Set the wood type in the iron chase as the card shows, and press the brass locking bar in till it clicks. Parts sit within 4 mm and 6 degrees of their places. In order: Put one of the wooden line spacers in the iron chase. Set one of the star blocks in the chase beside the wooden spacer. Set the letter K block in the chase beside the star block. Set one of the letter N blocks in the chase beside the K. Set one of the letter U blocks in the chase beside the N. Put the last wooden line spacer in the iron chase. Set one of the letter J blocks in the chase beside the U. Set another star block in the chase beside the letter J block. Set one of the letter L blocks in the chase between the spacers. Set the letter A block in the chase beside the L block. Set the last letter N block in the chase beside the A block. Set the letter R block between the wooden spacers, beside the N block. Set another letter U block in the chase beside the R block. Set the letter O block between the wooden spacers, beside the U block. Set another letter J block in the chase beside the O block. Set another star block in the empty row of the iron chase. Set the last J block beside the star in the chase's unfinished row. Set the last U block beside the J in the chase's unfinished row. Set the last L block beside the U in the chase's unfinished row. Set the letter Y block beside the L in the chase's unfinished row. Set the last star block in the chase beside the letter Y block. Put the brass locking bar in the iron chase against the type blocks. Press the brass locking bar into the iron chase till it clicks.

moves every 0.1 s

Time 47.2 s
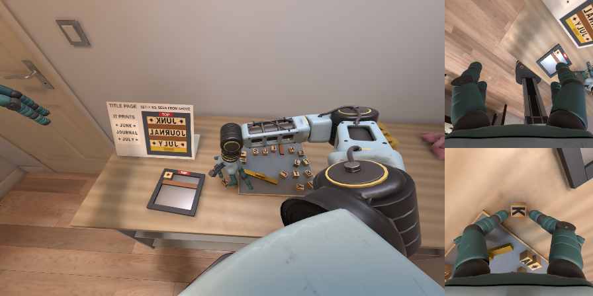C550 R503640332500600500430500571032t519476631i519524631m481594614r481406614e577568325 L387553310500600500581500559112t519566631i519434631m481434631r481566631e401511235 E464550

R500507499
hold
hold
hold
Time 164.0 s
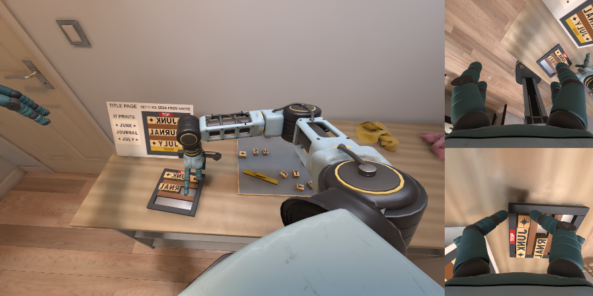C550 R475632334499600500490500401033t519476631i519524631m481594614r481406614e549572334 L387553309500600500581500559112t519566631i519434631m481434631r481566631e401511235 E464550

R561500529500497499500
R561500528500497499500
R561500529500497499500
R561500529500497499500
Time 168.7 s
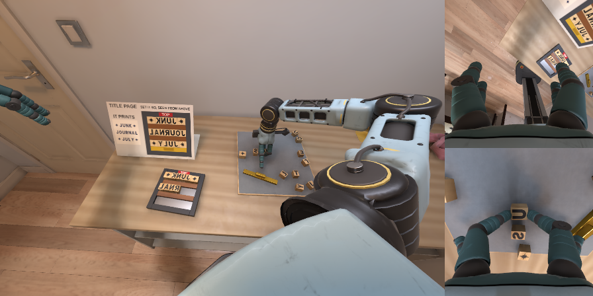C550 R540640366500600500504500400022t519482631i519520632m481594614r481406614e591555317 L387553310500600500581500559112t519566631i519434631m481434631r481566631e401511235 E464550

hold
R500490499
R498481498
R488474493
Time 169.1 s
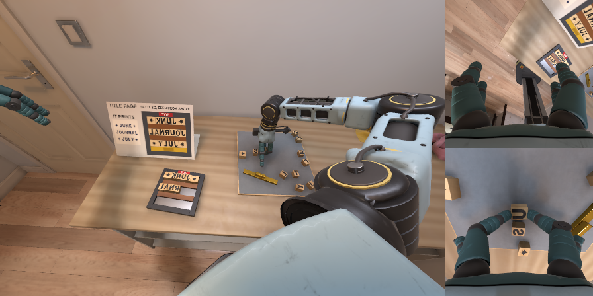C550 R540637365500600500504500400022t519482631i519520632m481594614r481406614e591554316 L387553310500600500581500559112t519566631i519434631m481434631r481566631e401511235 E464550

R476473486500501500500
R462481478500503500500
R451490473500504500500
R445498469500504500500
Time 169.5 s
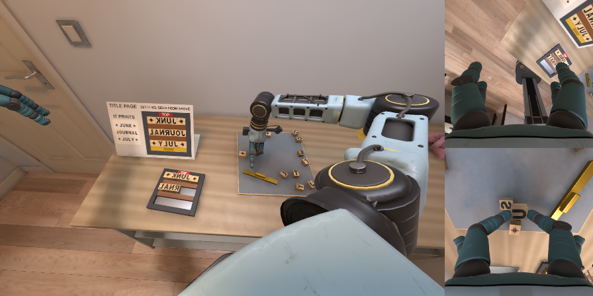C550 R526630358500600500501500400022t519482631i519520632m481594614r481406614e590555318 L386553310500600500581500559112t519566631i519434631m481434631r481566631e401511235 E464550

R443500468500504500500e473515522
R443500468499503500500e468517523
R442499468500503501500
R442500467500504501500
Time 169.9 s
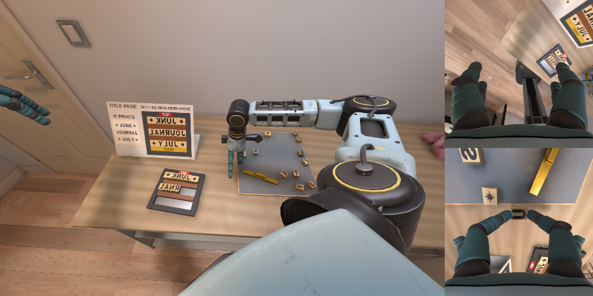C550 R506631348500600500497500400022t519482631i519520632m481594614r481406614e580561325 L387553310500600500581501559112t519566631i519434631m481434631r481566631e401511235 E464550

R442500468500504501500
R443501468500504500500
R443501468500504500500
R443501467500504500500
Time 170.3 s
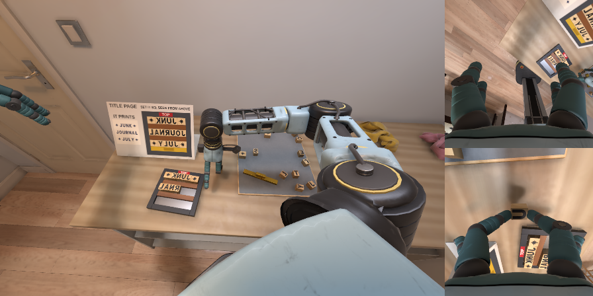C550 R486631337501600500491500400022t519482631i519520632m481594614r481406614e564568332 L387553310500600500581500559112t519566631i519434631m481434631r481566631e401511235 E464550

R443500467500504501500
R443500468500504501500
R444500468500504501500e443511502
R449500471500503501500
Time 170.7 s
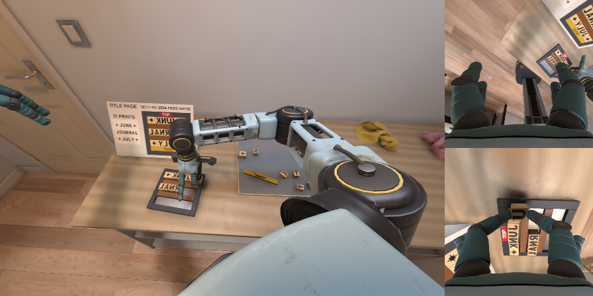C550 R469631327501600500487500401022t519482631i519520632m481594614r481406614e545574334 L387553310500600500581500559112t519566631i519434631m481434631r481566631e401511235 E464550

R455500475500503501500
R466500480
R476500485
R487500491
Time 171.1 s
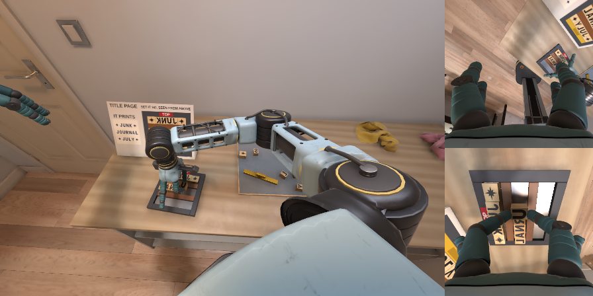C550 R455632320500600500484500401022t519482631i519520632m481594614r481406614e531576333 L387553309500600500581500559112t519566631i519434631m481434631r481566631e402511235 E464550

hold
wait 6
R501499500
hold
R502499500
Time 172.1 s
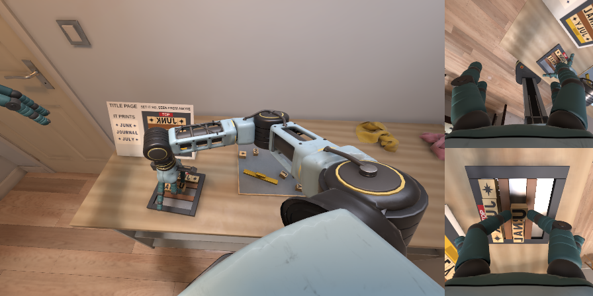C550 R454632319500600500485500401022t519482631i519520632m481594614r481406614e530576332 L387553310500600500581500559112t519566631i519434631m481434631r481566631e401511235 E464550

hold
R501500500
hold
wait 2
R500505500
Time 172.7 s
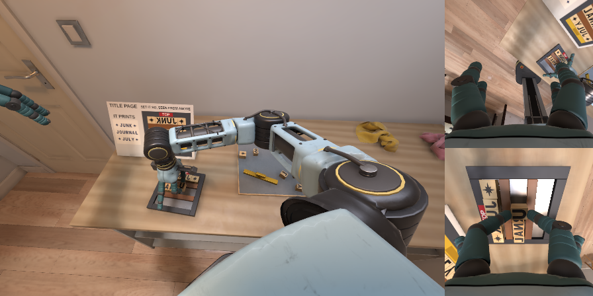C550 R454632320500600500485500401022t519482631i519520632m481594614r481406614e530576332 L387553309500600500581500559112t519566631i519434631m481434631r481566631e401511235 E464550

R499510500
R499514500
R499515500
R500514499
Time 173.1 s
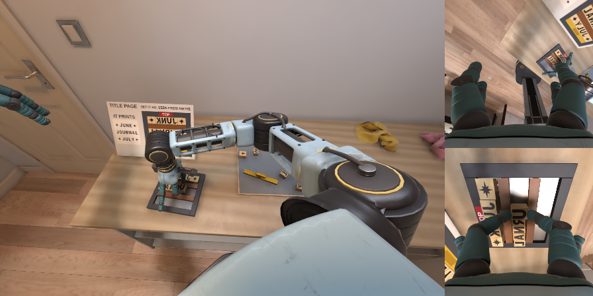C550 R454636320500600500485500401022t519482631i519520632m481594614r481406614e530578331 L387553310500600500581500559112t519566631i519434631m481434631r481566631e401511235 E464550

R500512499
R499508499
R497504500
hold
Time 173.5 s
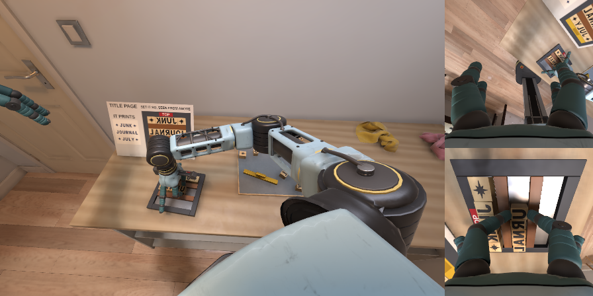C550 R453640320500600500485500401022t519482631i519520632m481594614r481406614e529579331 L387553309500600500581500559112t519566631i519434631m481434631r481566631e401511235 E464550

hold
hold
hold
Rt500491500i500505500
Rt500488500i500508500
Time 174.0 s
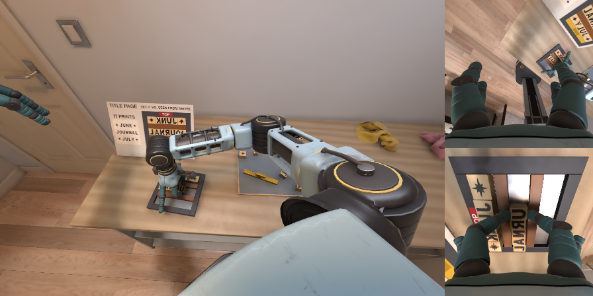C550 R453640320500600500485500401027t519478631i519521632m481594614r481406614e529579331 L387553310500600500581500559112t519566631i519434631m481434631r481566631e401511235 E464550

Rt500488499
Rt500497500i500503500
Rt500503500i500499499
Rt500505501
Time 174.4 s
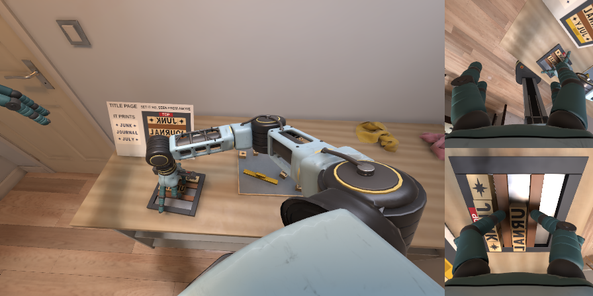C550 R453640320500600500485500401037t519473631i519526632m481594614r481406614e529579331 L387553310500600500581500559112t519566631i519434631m481434631r481566631e401511235 E464550

hold
Rt500502500i500499500
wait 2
R501490499
R504481500500501500500
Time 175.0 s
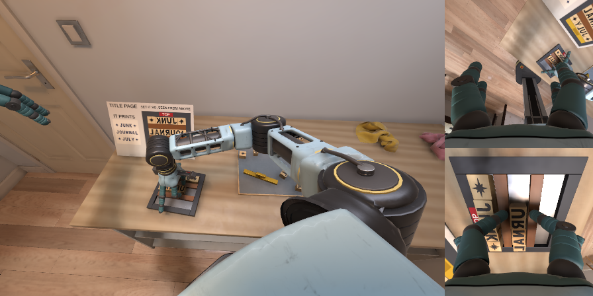C550 R453639320500600500485500401033t519476631i519524631m481594614r481406614e529579331 L387553309500600500581500559112t519566631i519434631m481434631r481566631e401511235 E464550

R517477508500505500500
R534481516500510500500
R549489524500515500500
R557495528500517500500
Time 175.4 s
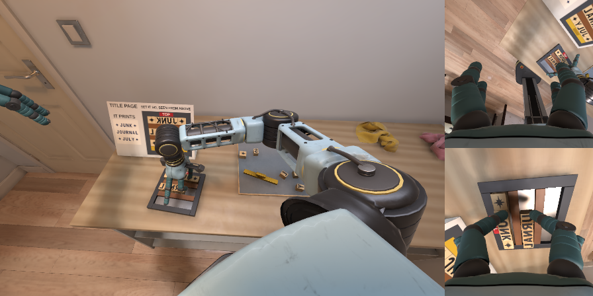C550 R462632325499600500475500403033t519476631i519524631m481594614r481406614e539576333 L387553309500600500581500559112t519566631i519434631m481434631r481566631e402511235 E464550

R561499530500518499500
R562500530500518499500e558486496
R562500530500519499500e557482493
R562500530500519499500e555480489
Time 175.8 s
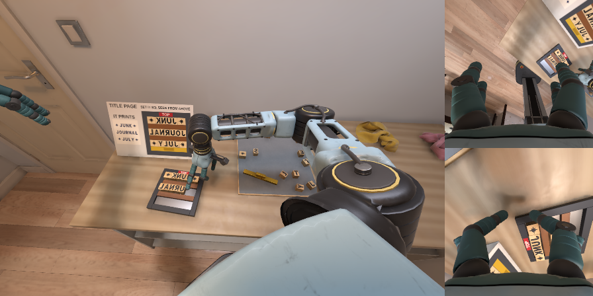C550 R483632335499600500455500411033t519476631i519524631m481594614r481406614e560571332 L387553310500600500581500559112t519566631i519434631m481434631r481566631e401511235 E464550

R562500530499519499500
R562500530499518499500
R562500530500518499500
R561499530501518499500
